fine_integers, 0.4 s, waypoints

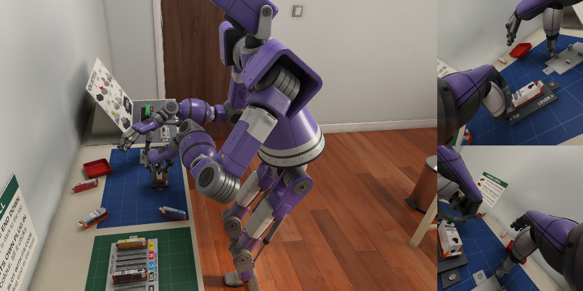R 469 -99 79, 42 35 -84, 64 54 55, 96, tips 15 -12 123, 21 106 124, 4 106 125, -13 107 122. L 387 11 41, 10 -1 -100, -100 0 -10, 0, tips 17 -40 103, 20 -50 105, 6 -45 63, -11 -42 56. Base. Camera 360 1001 773, -16 -84 -52, -98 17 4
46917,-9869,7919,11732,25433,7542,9600,1496,-1206,12306,2111,10566,12423,396,10634,12532,-1254,10670,12162,38738,1117,4050,-21743,21822,-1171,0,1676,-4018,10292,1963,-5048,10525,616,-4478,6287,-1052,-4244,5582,0,0,0

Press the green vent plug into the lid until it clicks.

47074,-9884,7885,11741,25442,7540,9600,1492,-1200,12307,2112,10562,12425,393,10631,12533,-1256,10666,12164,38618,1336,4049,-21760,21819,-915,0,1776,-3918,10392,1962,-5348,10525,617,-4279,6580,-1036,-4134,5980,-2,7,0
